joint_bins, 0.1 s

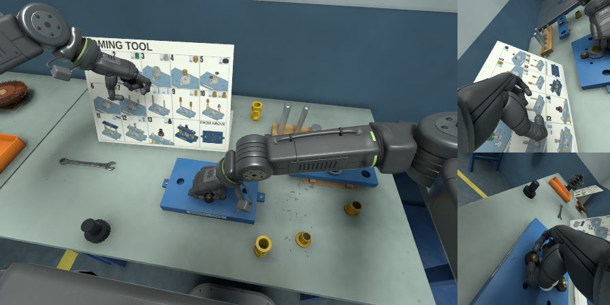R joints 81 18 -105 112 70 -41 9, 347 100 40, 0 -1 -100, -2 100 -1, 11, tips 12 23 90, 16 55 91, 5 37 53, -8 34 49, -18 35 43. L joints 98 72 -96 94 116 -62 -41, 516 321 191, 0 0 -100, -53 84 0, 26, tips 13 -13 91, 13 -66 92, 6 -37 63, -9 -34 56, -18 -33 50. Torso joints 715. Base. Head 9 53. Camera 126 14 546, 59 10 -80, 16 -99 0

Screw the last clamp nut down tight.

126 126 131 122 143 122 102 36 128 128 128 128 129 129 128 128 128 128 128 128 128 128 128 128 128 128 128 128 128 128 83 128 128 128 128 128 128 128 128 128 128 128 128 128 128 128 128 128 128 128 128 128
